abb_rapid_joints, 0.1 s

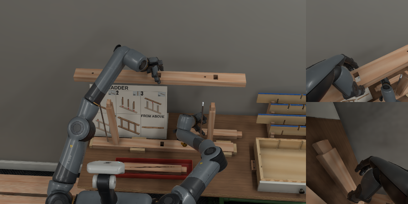R joints 78 55 -101 76 42 -56 55, 740 -349 60, 0 -56 -83, 100 0 0, 60, tips 17 9 124, 27 85 125, 6 85 124, -13 40 67. L joints 125 20 -70 24 -85 82 -139, 638 -133 531, 0 -31 -95, -100 0 0, 51, tips 17 -18 123, 27 -86 125, 6 -86 124, -14 -43 56. Torso joints 523. Base. Camera -588 -267 1692, 68 9 -73, 8 -100 -5
T_ROB_R: MoveAbsJ [78.3,54.7,-101.5,75.8,42.1,-56.4,55.1], vmax, fine, tool0;
T_ROB_R: g_MoveTo 59.6;
T_ROB_R: Set_thumb [16.6,8.8,123.9];
T_ROB_R: Set_index [27.0,84.8,124.9];
T_ROB_R: Set_middle [5.6,84.9,124.2];
T_ROB_R: Set_ring [-13.1,40.5,66.8];
T_ROB_L: MoveAbsJ [124.8,19.6,-69.9,24.2,-85.2,81.5,-138.5], vmax, fine, tool0;
T_ROB_L: g_MoveTo 50.9;
T_ROB_L: Set_thumb [17.1,-18.3,123.5];
T_ROB_L: Set_index [27.1,-85.7,124.6];
T_ROB_L: Set_middle [5.6,-85.6,124.4];
T_ROB_L: Set_ring [-13.6,-42.8,56.0];
Set_torso [523.3];
Set_base [0.0,0.0,0.0];

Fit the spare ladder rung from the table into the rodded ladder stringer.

T_ROB_R: MoveAbsJ [77.2,54.0,-101.5,74.6,41.4,-55.9,55.9], vmax, fine, tool0;
T_ROB_R: g_MoveTo 59.9;
T_ROB_R: Set_thumb [16.7,9.0,123.9];
T_ROB_R: Set_index [27.5,85.0,124.9];
T_ROB_R: Set_middle [5.6,85.1,124.3];
T_ROB_R: Set_ring [-13.2,40.4,67.0];
T_ROB_L: MoveAbsJ [125.0,19.8,-69.9,24.4,-85.2,81.6,-138.5], vmax, fine, tool0;
T_ROB_L: g_MoveTo 36.3;
T_ROB_L: Set_thumb [21.6,-49.5,114.4];
T_ROB_L: Set_index [27.1,-69.7,122.8];
T_ROB_L: Set_middle [4.6,-68.6,121.4];
T_ROB_L: Set_ring [-13.4,-42.4,56.4];
Set_base [0.2,0.0,0.0];
